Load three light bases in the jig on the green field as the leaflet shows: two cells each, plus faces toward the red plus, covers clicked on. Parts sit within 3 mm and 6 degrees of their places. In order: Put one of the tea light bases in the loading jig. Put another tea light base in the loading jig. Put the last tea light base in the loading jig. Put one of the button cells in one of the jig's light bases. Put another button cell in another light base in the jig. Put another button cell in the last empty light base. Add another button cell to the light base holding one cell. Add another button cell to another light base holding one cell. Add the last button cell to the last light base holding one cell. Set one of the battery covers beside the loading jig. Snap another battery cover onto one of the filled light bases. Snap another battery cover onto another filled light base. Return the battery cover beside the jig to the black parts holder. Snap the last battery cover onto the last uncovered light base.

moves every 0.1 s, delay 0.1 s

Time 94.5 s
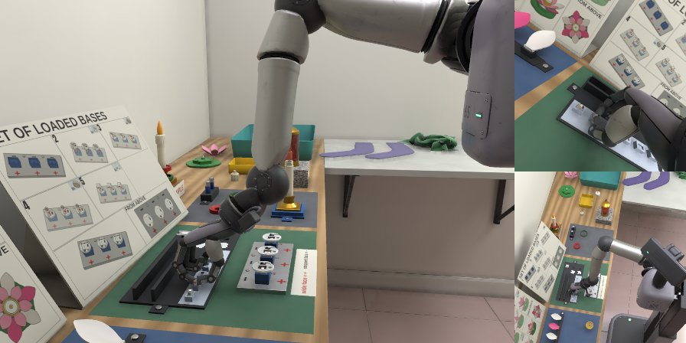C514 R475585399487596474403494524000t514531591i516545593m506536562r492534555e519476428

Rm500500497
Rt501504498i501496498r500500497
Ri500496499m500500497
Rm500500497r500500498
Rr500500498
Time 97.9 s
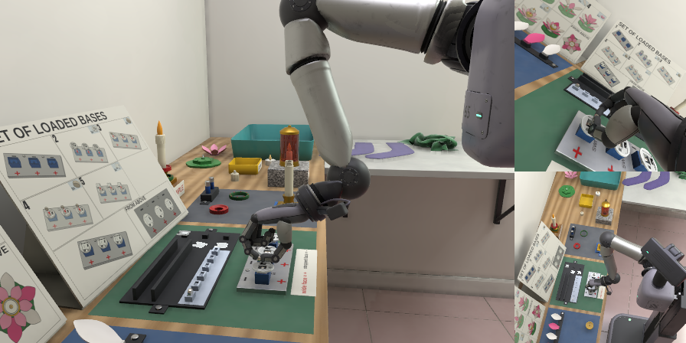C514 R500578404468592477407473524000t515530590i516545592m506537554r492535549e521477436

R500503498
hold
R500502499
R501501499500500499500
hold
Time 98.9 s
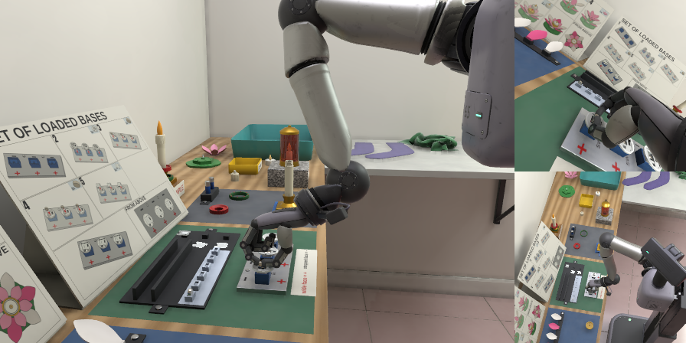C514 R501579403470593477406476524000t515530590i516545592m506537554r492535549e521478435

R501499499500500497500
R500499499499500496500
R499500499499500494500
R499500500499500493500
R499500500499500491500
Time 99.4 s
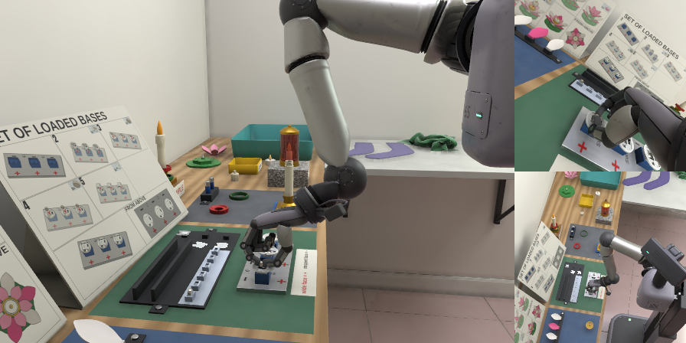C514 R501579403475594476405480524000t515530590i516545592m506537554r492535549e521476435

R499500500499500491500
R500500499499500492500
R500499499499500494500t500503499
R500499499499500496500t500501500i500499500
Rt500499500i500501500
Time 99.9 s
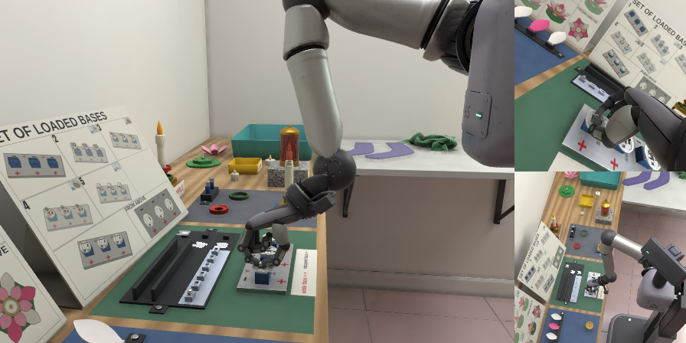C514 R501580403486596475403492525000t515530590i516545592m506537554r492535549e523472435

Rt500498500i500502500
Rt500496500i500504500
Rt500496500i499504499
Rt500498500i499505500m500500502r500500502
Rt500501500m500499505r500499504
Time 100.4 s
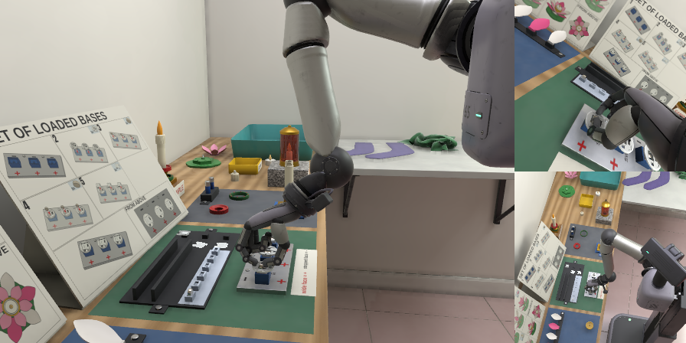C514 R501580403487596474403494525003t514527590i516548592m506537554r492535549e523471435

Rt500501500m500499506r500499505
Ri500501500r500499504
Rm500500503r500500503
hold
Rm500500502
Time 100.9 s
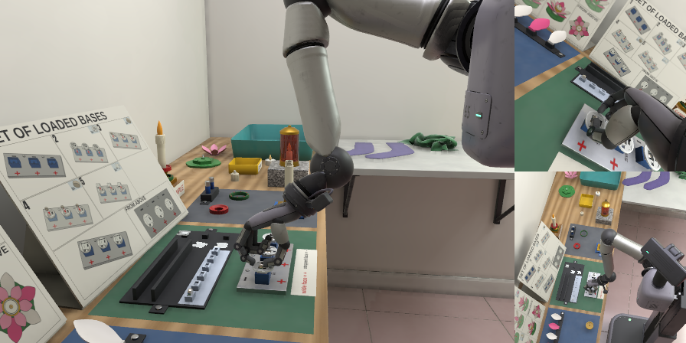C514 R501580403487596474403494525005t514527590i515552592m506536561r492534555e523471435

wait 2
R501498499
R501497499
R501495499
R502494499
R505494498
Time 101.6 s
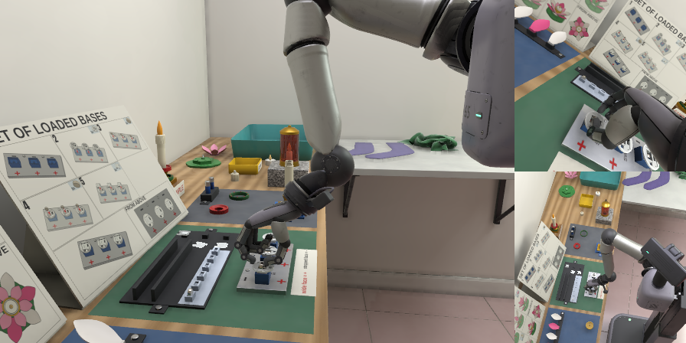C514 R501579403487596474403494524005t514527590i515552592m506536562r492534555e523470435

R507496497
R508498497
R508499497
R506501498
R503502498
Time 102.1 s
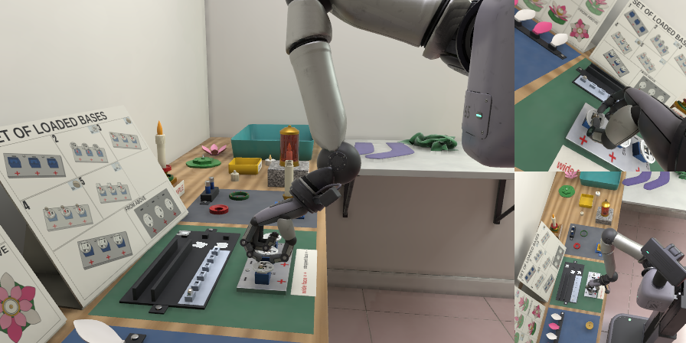C514 R504578402487596474403494525005t514527590i515552592m506536562r492534555e523469435

R501504499
R500505499
R501506499
R501506499
R500504499
